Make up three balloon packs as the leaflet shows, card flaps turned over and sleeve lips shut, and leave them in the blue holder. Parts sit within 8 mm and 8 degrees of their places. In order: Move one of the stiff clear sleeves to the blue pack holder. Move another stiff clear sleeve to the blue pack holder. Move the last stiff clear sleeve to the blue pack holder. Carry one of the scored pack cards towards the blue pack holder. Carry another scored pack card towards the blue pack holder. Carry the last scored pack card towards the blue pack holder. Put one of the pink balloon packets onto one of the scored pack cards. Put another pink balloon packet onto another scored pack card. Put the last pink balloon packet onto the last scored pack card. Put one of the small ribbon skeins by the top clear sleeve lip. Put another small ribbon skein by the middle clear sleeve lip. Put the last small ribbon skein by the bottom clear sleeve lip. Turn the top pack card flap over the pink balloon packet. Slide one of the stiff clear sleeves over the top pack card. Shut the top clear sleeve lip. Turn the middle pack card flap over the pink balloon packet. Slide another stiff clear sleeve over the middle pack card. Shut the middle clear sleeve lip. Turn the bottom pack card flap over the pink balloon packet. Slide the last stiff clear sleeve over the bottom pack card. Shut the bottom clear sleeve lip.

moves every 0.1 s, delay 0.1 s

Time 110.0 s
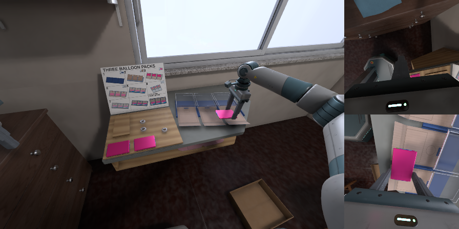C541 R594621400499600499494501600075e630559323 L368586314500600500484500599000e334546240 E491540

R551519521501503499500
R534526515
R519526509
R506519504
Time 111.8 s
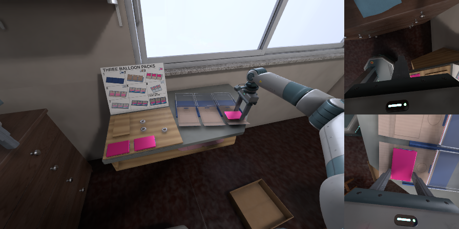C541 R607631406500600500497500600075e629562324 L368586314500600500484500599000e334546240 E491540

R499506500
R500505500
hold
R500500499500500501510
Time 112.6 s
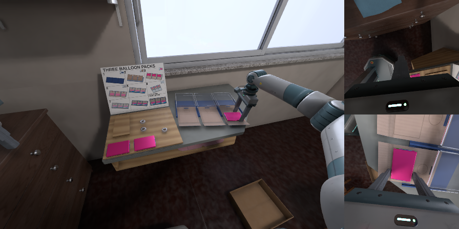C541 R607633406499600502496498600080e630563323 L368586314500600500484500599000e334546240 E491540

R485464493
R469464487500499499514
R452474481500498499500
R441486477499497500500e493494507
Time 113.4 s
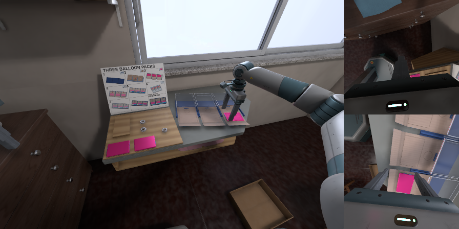C541 R577621395500600502492498600094e628559326 L368586314500600500484500599000e334546240 E491540

R432500473499497501500
R432499474
R432499474499497501500
R432499474
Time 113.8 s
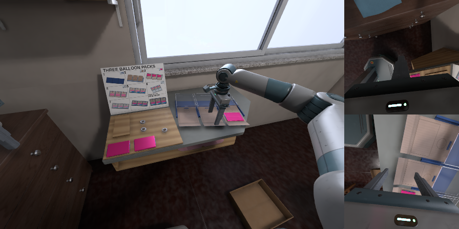C541 R557621388500600502489498599094e622561330 L368587314500600500484500599000e334546240 E491540

R433499473499497500500
R433499473500497500500
R433499473500497500500
R433499474500497501500
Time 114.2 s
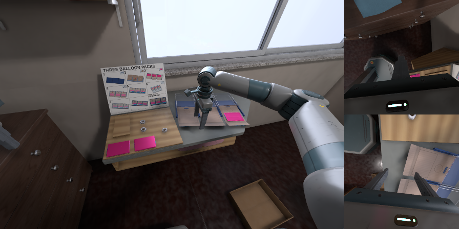C541 R534621379500600501486499599094e611562337 L368587314500600500484500599000e334546240 E491540

R433500474499497501500
R433500474499497501500e448501520
R433500473499497500500
R433499474500497500500
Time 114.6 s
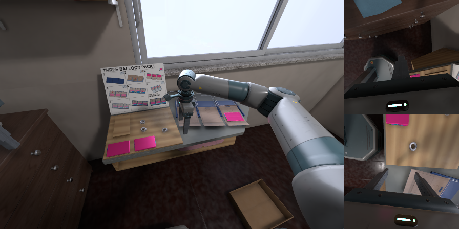C541 R511621371500600501482499598094e595563345 L368587314500600500484500599000e334546240 E491540

R433499474500497501500
R433499474500497501500
R433499474500497501500
R434500473500497500500
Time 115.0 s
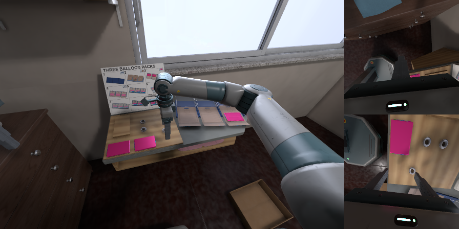C541 R486621361500600500479500598094e570563350 L368587314500600500484500599000e334546240 E491540

R437504475500497501500
R443509477
R459516484500498501500
R477520490
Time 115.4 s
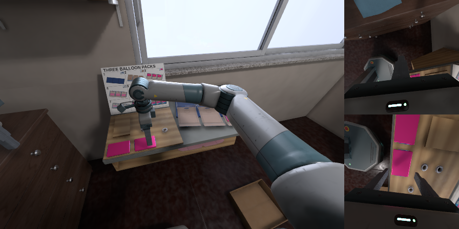C541 R468623354500600500476500597094e555564351 L368587314500600500484500599000e335546240 E491540

R491516495
hold
R500502499
hold
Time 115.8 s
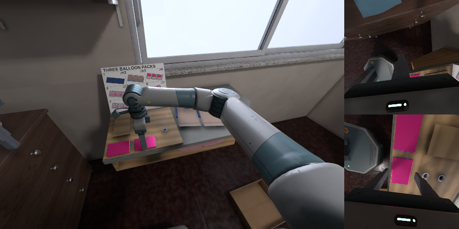C541 R464628353500600500475500597094e549567350 L368586314500600500484500599000e335546240 E491540

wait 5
R502499499
hold
hold
hold
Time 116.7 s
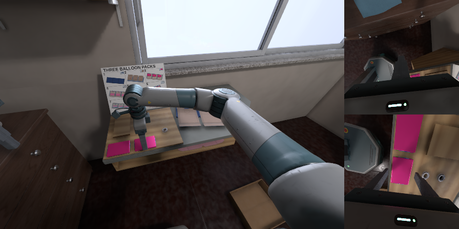C541 R464628353500600500475500597094e549567350 L368587314500600500484500599000e335546240 E491540

hold
R502505499
R502510499500501500500
R503514499
R502512499
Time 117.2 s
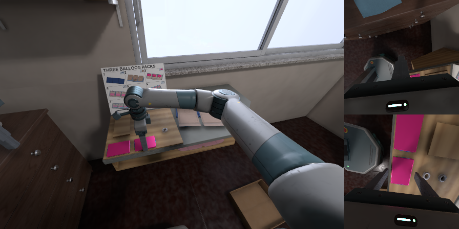C541 R464631352500600500476500597094e550569350 L368587314500600500484500599000e335546240 E491540

R502508499
hold
hold
hold
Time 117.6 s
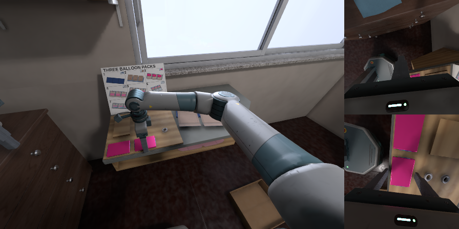C541 R465633352500600500476500597094e550570350 L368587314500600500484500599000e335546240 E491540

R500499499500500500476
hold
hold
hold
R502492500
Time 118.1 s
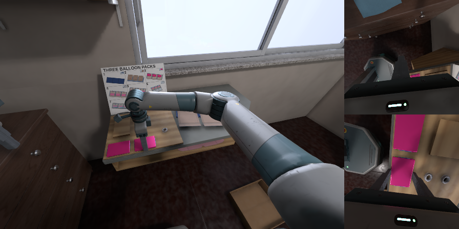C541 R465634352500600500476500597075e550570349 L368587314500600500484500599000e335546240 E491540

R502480500500500500493
R511470504500501500504
R524465511
R541471519500502500500
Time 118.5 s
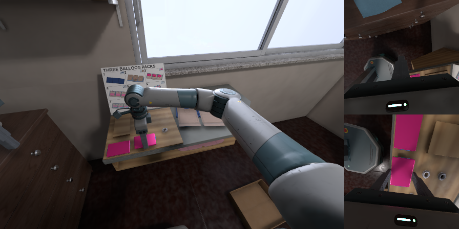C541 R466627353500600500476500597075e550568350 L368587314500600500484500599000e335546240 E491540

R553482526500503500500
R560492529500504500500
R563497530500504499500
R564499530500504499500
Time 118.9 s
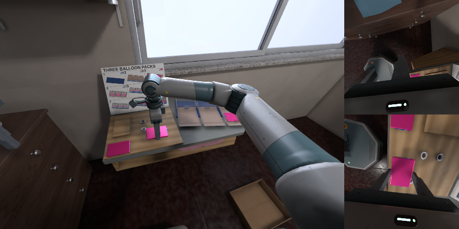C541 R485622363500600500480500598075e569563350 L368586314500600500484500599000e334546240 E491540

R564499531500504499500
R564500531500504500500
R564500531500504500500
R564500531500504500500
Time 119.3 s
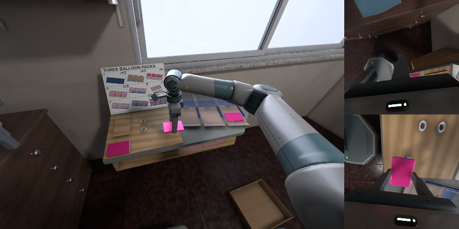C541 R506622374500600500485500599075e587563347 L368586314500600500484500599000e334546240 E491540

R564499531500504500500
R563499531500504500500
R563499531500504500500
R563499531500504499500
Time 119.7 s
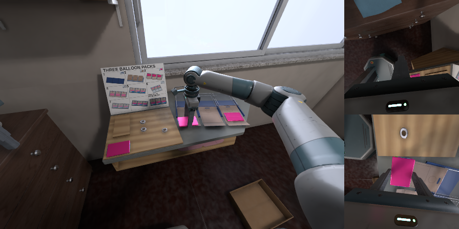C541 R525622383500600499489500599075e598562343 L368586314500600500484500599000e334546240 E491540

R564499531501504499500
R564499531501504499500
R564500531501504500500
R560505530
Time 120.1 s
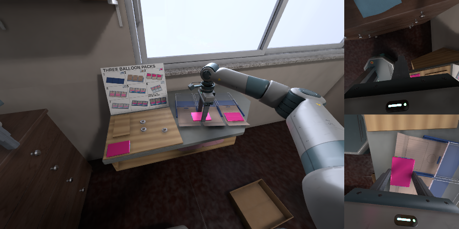C541 R548622395500600500494500600075e611561338 L368586314500600500484500599000e334546240 E491540

R554515527500503500500
R540523522
R525527515501502499500
R511523508
